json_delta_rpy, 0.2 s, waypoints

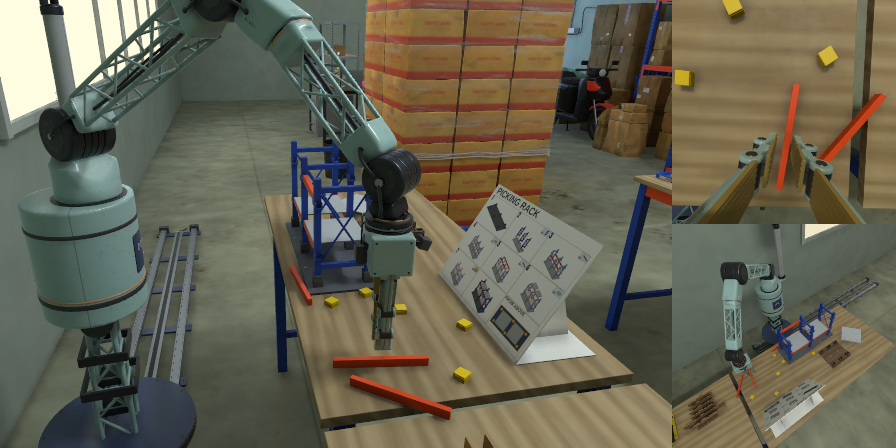R 646 -670 73, 0 1 -100, -22 -98 -1, 24. Base. Camera 294 -1469 658, 28 89 -37, 96 -29 1

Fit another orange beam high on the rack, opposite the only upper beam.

{"arm": {"position": {"x": 0.7, "y": -5.2, "z": -6.2}, "rotation": {"roll": -0.6, "pitch": -0.3, "yaw": -1.2}}, "base": {"forward": 0.0, "left": -0.1, "turn_left": 0.0}}
